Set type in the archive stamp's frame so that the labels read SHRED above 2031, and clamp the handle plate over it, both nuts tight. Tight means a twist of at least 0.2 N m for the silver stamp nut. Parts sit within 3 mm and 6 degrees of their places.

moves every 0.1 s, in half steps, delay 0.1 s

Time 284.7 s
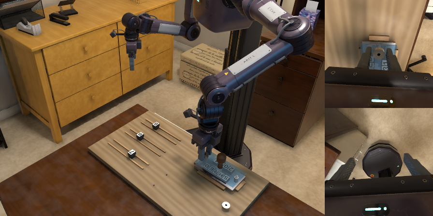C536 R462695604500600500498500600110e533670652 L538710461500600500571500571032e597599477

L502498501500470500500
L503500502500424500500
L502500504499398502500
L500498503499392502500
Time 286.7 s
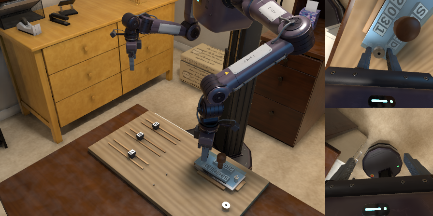C536 R462695604500600500498500600110e533670652 L538710461500600500485500401032e598599477

L500496503500390500500
L500498503500390500500
L500498503500390500500
L500496503500392500483
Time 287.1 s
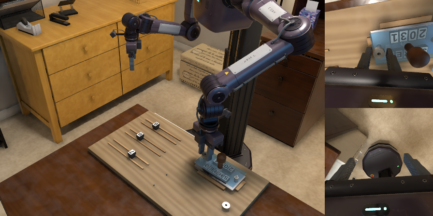C536 R462695604500600500498500600110e533670652 L538710461500600500564500423032e598599477

L502496501500420500500
L503498502499462502500
L502498504499488502500
hold
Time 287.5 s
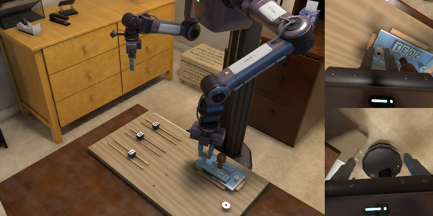C536 R462695604500600500498500600110e533670652 L538709461500600499592500462023e598599477

hold
L500498503500500500492
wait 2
L500498503500550500500
L500498503500598500500
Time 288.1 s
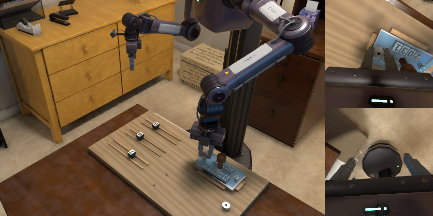C536 R462695604500600500498500600110e533670652 L538709461500600500590500457023e598599477

L500498503500612500500
L500498503500612500500
L500498503500612500500
L500498503500614500500
